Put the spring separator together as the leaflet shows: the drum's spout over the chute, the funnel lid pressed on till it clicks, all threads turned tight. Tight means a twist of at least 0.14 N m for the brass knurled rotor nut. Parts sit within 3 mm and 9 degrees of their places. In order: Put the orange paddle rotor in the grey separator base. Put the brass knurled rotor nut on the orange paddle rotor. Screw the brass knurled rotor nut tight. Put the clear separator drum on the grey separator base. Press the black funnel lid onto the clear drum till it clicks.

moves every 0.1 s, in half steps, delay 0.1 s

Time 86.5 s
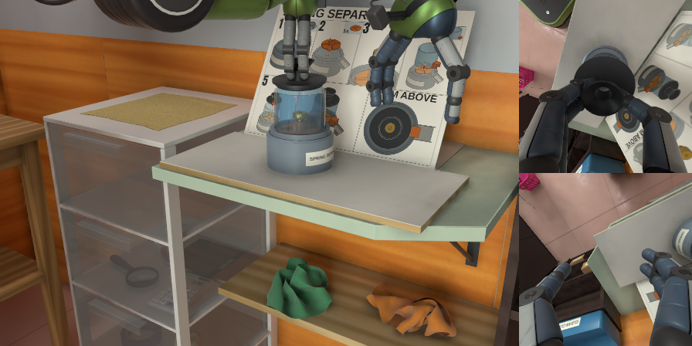C520 R548542431500600500443500582101t500441645i512559646m488558647e471500393 L514541488500600501522500598019t500518644i512481646m488482646e425498458

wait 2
L498500501498500501500
L499504503493500505500
L501506504492500506500
L501510504
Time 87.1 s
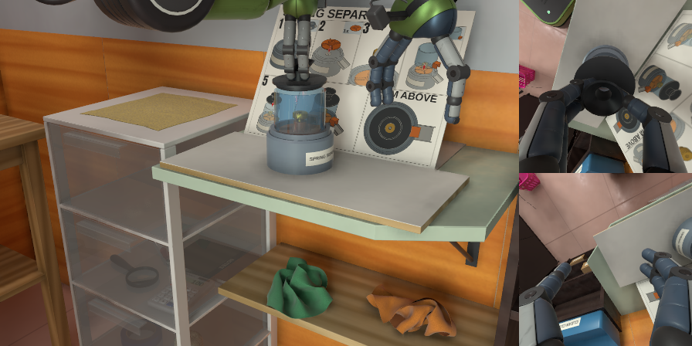C520 R548542431500600500443500582101t500441645i512559646m488558647e471500393 L514541488499600499522501598019t500518644i512481646m488482646e425497458

L500512500
L499512498t500489497i500513495m500512496
L497512499
L497512499
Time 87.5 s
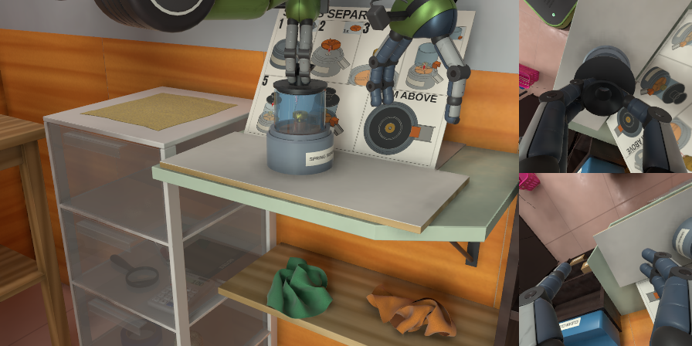C520 R549542431500600500443500582101t500441645i512559646m488558647e471500393 L514543488497600496522504598019t500518644i512481646m488482646e426496459

L497512499
L497512499
L497518499
L497522499
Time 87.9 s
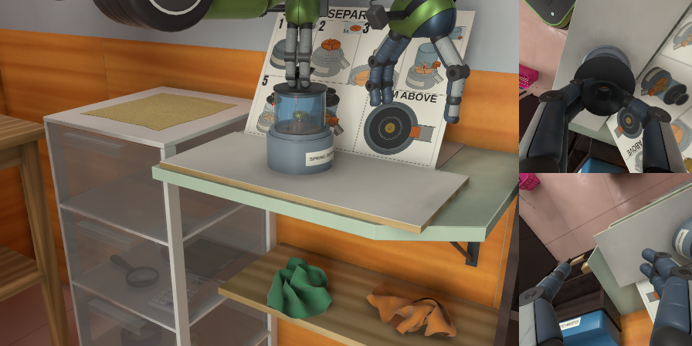C520 R548542431500600500443500582101t500441645i512558646m488558647e471500393 L514544488498600497522504598019t500518644i512481646m488482646e426496459

L497522499
Lt500488496i500512497m500511497
hold
L500500500500500500500
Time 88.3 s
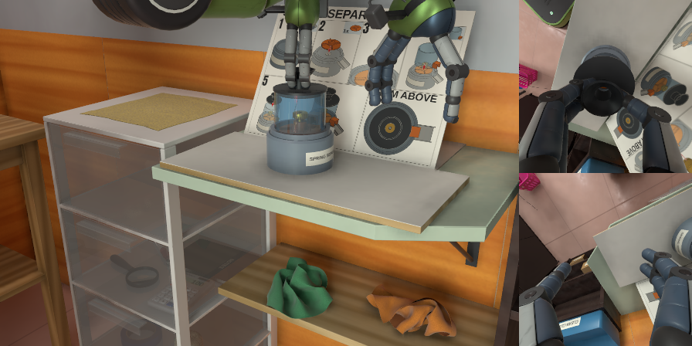C520 R548542431500600500442500582101t500441645i512559646m488558647e471500393 L514545489498600497522503598019t500517644i512480646m488482646e426496459

hold
hold
hold
L496502498500500500500
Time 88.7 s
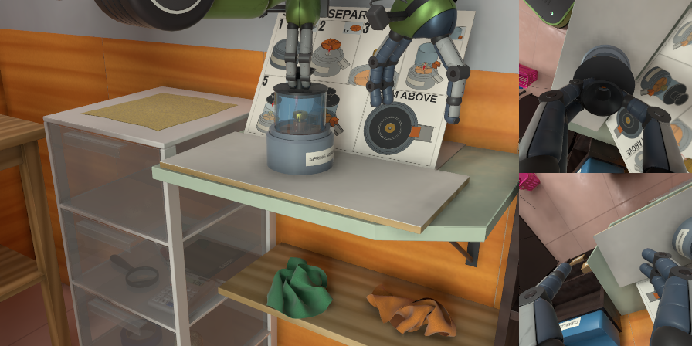C520 R549542431500600500443500582101t500441645i512559646m488558647e471500393 L514545489498600497522503598019t500517644i512480647m488481646e426496459

hold
L497498499
hold
hold
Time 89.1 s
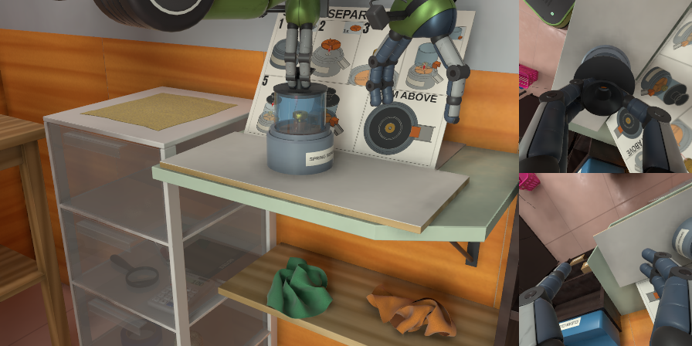C520 R548542431500600500443500582101t500441645i512559646m488558647e471500393 L514545489498600497522504598019t500517644i512480647m488481646e426496459

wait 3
L497498499
hold
Lt500489496i500511496m500510497
Lt500495499i500505499m500505499
Lt500501500i500499500m500499500
Lt500502500i500498500m500498500
Lt500503500i500497500m500497500
Lt500503500i500496500m500496500
Lt500510501i500491500m500491500
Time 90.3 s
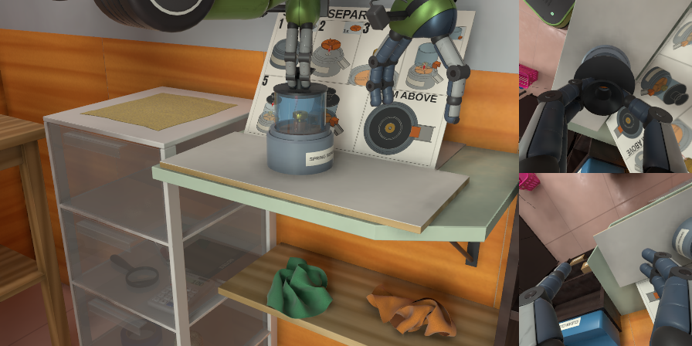C520 R548542431500600500443500582101t500441645i512559646m488558647e471500393 L514545489498600497522504598024t500520644i512478647m488479647e426496459

Lt500519501i500484500m500483500
Lt500521501i500485500m500484500
Lt500519500
Lt500514499i500496499
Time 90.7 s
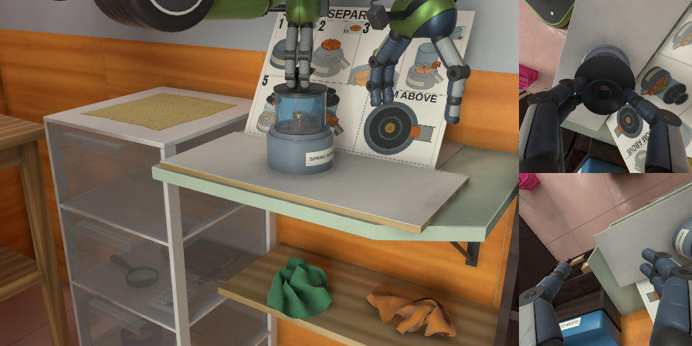C520 R548542431500600500443500582101t500441645i512559646m488558647e471500393 L514544488498600497522503598054t500536645i512464647m488465647e426496459

Lt500507499
Lt500497500
L497482499t500494501
L494462499t500494501
